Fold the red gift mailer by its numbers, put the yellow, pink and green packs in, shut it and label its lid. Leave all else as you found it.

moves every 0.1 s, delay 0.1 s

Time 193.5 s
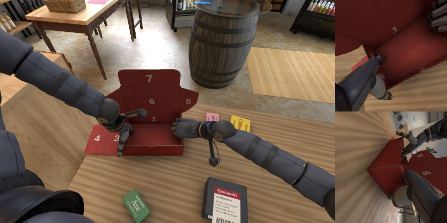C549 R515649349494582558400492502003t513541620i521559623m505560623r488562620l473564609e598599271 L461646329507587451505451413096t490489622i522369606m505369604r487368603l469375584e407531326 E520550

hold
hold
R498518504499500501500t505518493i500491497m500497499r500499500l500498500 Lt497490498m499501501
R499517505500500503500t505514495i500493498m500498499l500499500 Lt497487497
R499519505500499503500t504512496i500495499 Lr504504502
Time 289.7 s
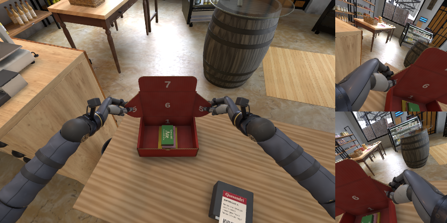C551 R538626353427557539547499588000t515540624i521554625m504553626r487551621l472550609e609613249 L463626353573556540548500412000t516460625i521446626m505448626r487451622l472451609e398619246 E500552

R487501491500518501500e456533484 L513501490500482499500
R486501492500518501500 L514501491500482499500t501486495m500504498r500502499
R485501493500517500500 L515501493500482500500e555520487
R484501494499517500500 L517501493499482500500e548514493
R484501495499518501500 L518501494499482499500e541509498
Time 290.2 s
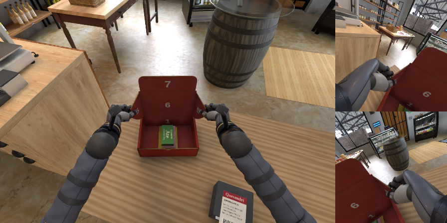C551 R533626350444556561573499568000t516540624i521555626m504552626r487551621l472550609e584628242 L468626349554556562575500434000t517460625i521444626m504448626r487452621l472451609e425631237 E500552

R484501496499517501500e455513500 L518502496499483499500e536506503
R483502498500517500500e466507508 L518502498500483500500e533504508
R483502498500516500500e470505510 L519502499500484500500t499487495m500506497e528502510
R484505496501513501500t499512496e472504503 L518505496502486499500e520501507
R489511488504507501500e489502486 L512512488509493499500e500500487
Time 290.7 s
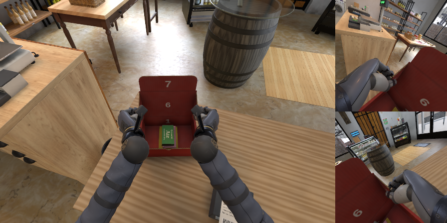C551 R527626348466555576591499542001t517539624i521557626m504553626r487551621l472550609e566633243 L474626348531554578593501462000t517460624i521443627m504446626r487452621l472451609e441633240 E500552

R494519479507500501500e508500472 L507520479515500500500t497488496e483499470
R497525477508497501500e517497468 L505526477516503500500e476497467
R498527481508495500500e520495472 L504528480516505500500e475495474
R501526487507491499500t499511496m500493496e528493480 L501527487514509502500
R504523492505487498500e537490487 L498525491510514504500
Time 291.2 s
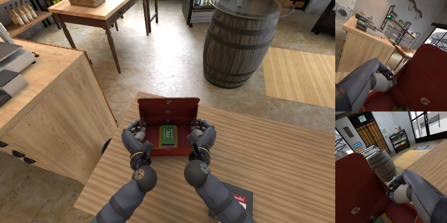C551 R527635339463541583589491544001t515540624i522558626m504554626r487551621l472550609e574631229 L474635338533529590591515462002t516460625i521442627m504446626r487453621l472451609e429631227 E500552

R506520495503484498500 L495522495507517505500
R506516498502484498500 L495518497505516505500
R503511500500489499500 L499513499502511503500
L501508501
Rt503514496i499489496m501494497
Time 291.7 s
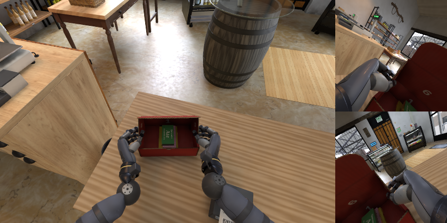C551 R529641337449538577579486559004t514537625i522558626m504554626r487551621l472550609e588626227 L472640336548522585582525448004t515462625i522441627m504446626r487453621l472451609e415627227 E500552

hold
Rt502510497i499492497m500496498
Rt500503499i500498499m500499499
Rt499499500i500501500m500501500r500501500l500501500
Rt500498500i500502500m500502500r500503500l500503500
Rt500497500i500503500m500504500r500504500l500504500
Rt500496500i500503500m500505500r500506500l500505500
Rt501488500i500511499m500513500r500514500l500518500
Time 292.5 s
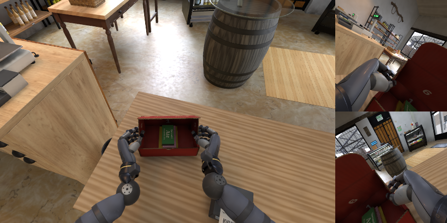C551 R529641336448539576579486560011t514534625i522562626m504557626r487554621l472553609e589626227 L472640336548523585582524448004t515462625i522441627m504446626r487453621l472451609e415627227 E500552

Rt501481500i499518498m500518500r500523501l500524500
Rt501476500i499525498m500521500r500528501l499523501
Rt501479499i499520499m500522499r500521501l500524499 L501504502499501501500t500486495i499515495
Ri500511500r500514500
Rr500507499
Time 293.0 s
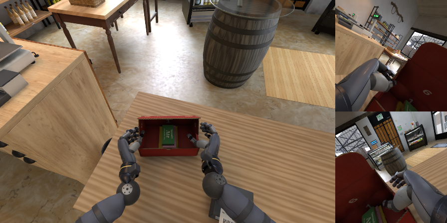C551 R529641337448539576579487560065t515507625i521589625m504585625r487586622l471587610e589626227 L472641336547523585582525448003t516462625i522441627m504446626r487453621l472451609e415628227 E500552

Rt500498500i500500501m500503500l501502499
hold
hold
Rl499503499
R501500498
R501495490
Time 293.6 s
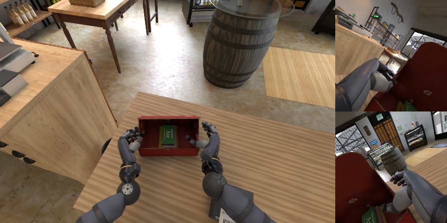C551 R529641336448540576579487560072t515503624i521590626m504590625r487591621l473590609e589626227 L472641336547523585582525448003t516462625i523442627m504447626r487453621l472451609e415628226 E500552

R502490482
R505488479e512492485
R512487480
R527486486
R539485493500499499500e539474492
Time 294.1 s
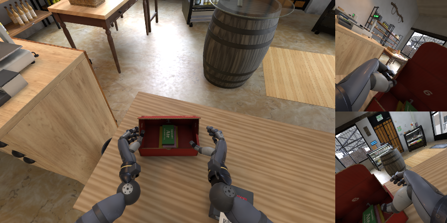C551 R536635326449540576579487560072t515503624i521590626m504590625r487591621l473591609e597620219 L473641336547523585582525448003t516462625i523442627m504447626r487453621l472451609e415628227 E500552

R534481501498496495500e542472506
R521478509497493491500e538475519
R509476514496491488500 Lt498487496i498515494m501507496
R502476516495489487500 L501503500
R500477516494489486500
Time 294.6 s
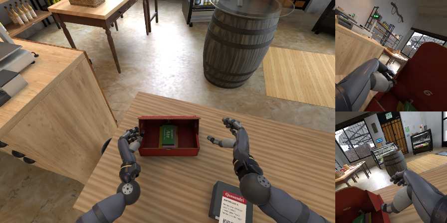C551 R546623330446553566566478572072t515503624i521590626m504590625r487591621l473591609e616607229 L473641336547523585582525448003t516462625i523442627m504447626r487453621l472451609e415628226 E500552

R500477516494489486500
R500476516495489486500
R500476516495489486500
R499477516494489487500 L501503500
R500477516494489487500
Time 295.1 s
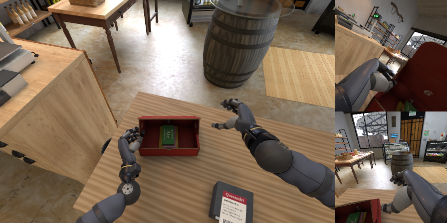C551 R545611338451573549543472586072t515503624i521590626m504590625r487591621l473591609e625595249 L473641336547523585582525448003t516462625i523442627m504447626r487453621l472451609e415628226 E500552

R500477516494489486500
R497478514495489486500e502481532
R489482511496489486500e494491534
R480487508497490485500e484502538
R471491505498491484500e475509543
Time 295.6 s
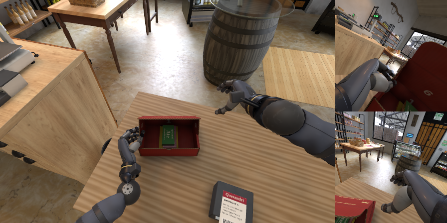C551 R541601344465588533517471594072t515503624i521590626m504590625r487591621l473591609e623588268 L472641336547523585582525448003t516462625i523442627m504447626r487453621l472451609e415628226 E500552

R466494503499491484500
R465495503500491484500
R466495503500491484500
R466495502500491484500
R464496501499492486500
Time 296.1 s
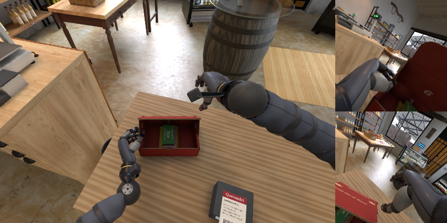C551 R524599346488595528492471595072t515503624i521590626m504590625r487591621l473591609e605591291 L473641336547523585582525448003t516462625i522442627m504447625r487453621l472451609e415628226 E500552

R458498499499495491500e457497534
R452501496500497495500e453500529
R449503494e450504523
R449503494e450505518
R451503494e452503514
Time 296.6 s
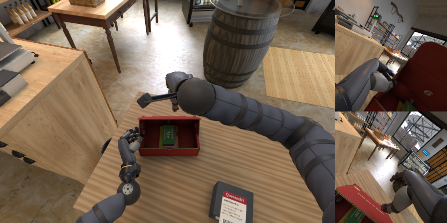C551 R498599343496596527484473595072t515503624i521590626m504590625r487591621l473591609e579592306 L473641336547523585582525448003t516462625i522442627m504447625r487453621l472451609e415628226 E500552

R455504493e456502510
R466506490e467503504
R478508489501500501500e479505500
R490508490
R498508492501500500500
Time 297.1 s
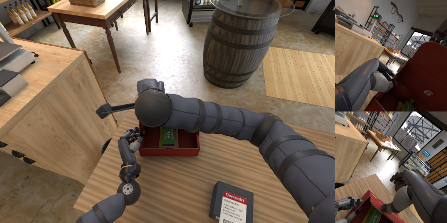C551 R482602339496596528484472595071t515504624i521590626m504590625r487591621l473591609e563593308 L473641336547523585582525448003t516463625i522442627m504447625r487453621l472451609e415628226 E500552

R501508494 Lt500486495i498515494m500506497
R501509494
R500510495499500500500t500497500
R500512495498500500500 Lt501487497i498513496m500504498
R500514495497500500500t500495500 Lt501488497i498511496
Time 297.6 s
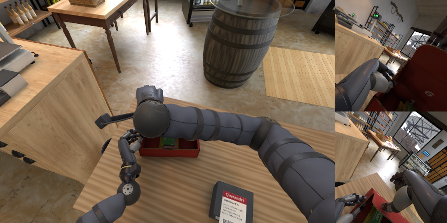C551 R482606335496596527485472595068t515507625i521590626m504590625r487591621l473591609e563596306 L473641336548523585581525448003t515463625i522443626m504448625r487453621l472451609e415628226 E500552

R501515495t501494500 Lm500503499
R501518496497500499500t501493500 Lt503485496i498513496
R500521496497499499500t501493499
R500522497497499499500t500492499 Lt504484495i499513495
R501521498497500499500e504505495 Lt505483495i500514495
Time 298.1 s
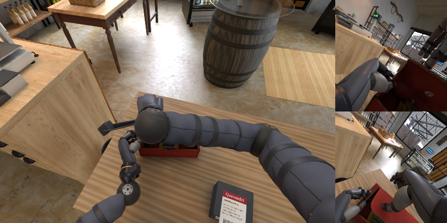C551 R482615333496597522484478596070t515506624i521590626m504590625r487591621l473591609e564600303 L473641335548523585581525447003t513464625i520444627m504449625r487453621l472451609e415628226 E500552

R501514499t500492499 Li500513495
R501506500499500500500
Rt500496500
Rt500498500
R501505501
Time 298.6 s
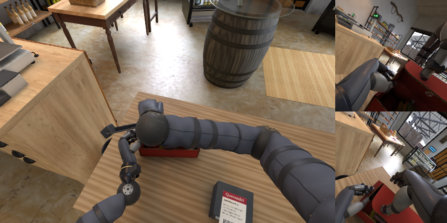C551 R482618333497598520484480597076t515499624i521590626m504590625r487591621l473591609e565601303 L473641336548523585581525448003t515464625i522444627m504449625r487453621l472451609e415628226 E500552

R502514505497502499500t500501500
R503524511495504499500t500502500
R502526516494503499500
R502524519493501499500t499503501 Lt503487496i498511496m501502499r500499501
R501518517491501499500t499503501
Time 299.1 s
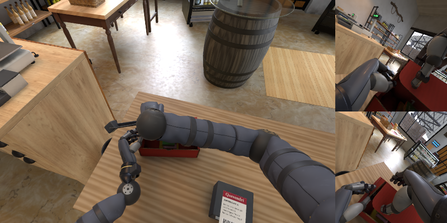C551 R483628338499599510487490599076t515499624i521590626m504590625r487591621l473591609e565603301 L473641336548523585581525448003t515463625i522444627m504449625r487453621l472451609e415628227 E500552

R502513513488503499500t499504501 Li498512496
R502508506485505499500t499506501e492496504
R502505501485505499500t500507501
R502503499491503499500t500507500 Lr500501500
R501502499t500505500i500498500m500499500r500495500l500497501
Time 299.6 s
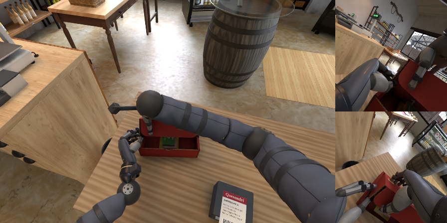C551 R484632340501599487494513599077t515500624i521592625m504591625r487591621l473591609e561602303 L473641336548523585581525447002t516463625i520444627m504448625r487452622l472451609e415628226 E500552

Rt500507500i500495500m500496500
Rt500507501
hold
hold
Lt501487496i500512495
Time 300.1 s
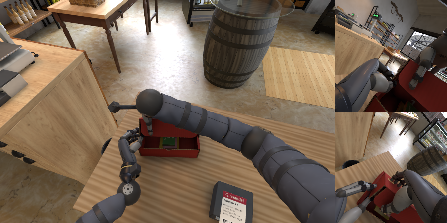C551 R484632340501599487494513599075t515501625i521591625m504591625r487586621l473587610e561602303 L473641336548523585581525447002t516463625i520444627m504448625r487452622l472451609e415628226 E500552

Lt501485496i500513495r500502499
hold
Lt501484495
L501501499
hold
L501501500t501493498i499506498m500501499r500501500
Lt500501500i500500499m500500499r500500499
Lt500502500i500499500m500498500r500498500l500498500
Lt500503500i500498500m500497500r500497500l500496500
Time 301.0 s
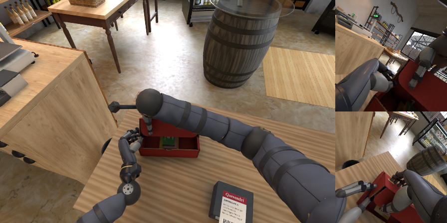C551 R484632340501599487494513599075t515501625i521591625m504591625r487586621l473587610e561602303 L473641336548523585581525447004t516464625i522442627m504448625r487452622l472451609e415628227 E500552

Lt500504500i500497500m500496501r500496500l499495500
Lt500507499i500492499m500491500r500488500l500487500
Lt500510499i500485499m500487500r500481500l500483500
Lt499507499i499491499r500486500
Li499497499r500491500l500492500
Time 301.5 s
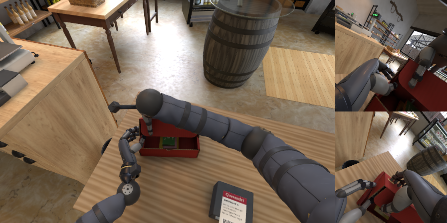C551 R484632340501599487494513599075t515501625i521591625m504591625r487586621l473587610e561602303 L473642336548524584581525447025t516473625i522431626m504436625r487436621l472435610e415628226 E500552

Li500502500l500496500
Li500502500l500498500
hold
L500499494
L500498484t500499500
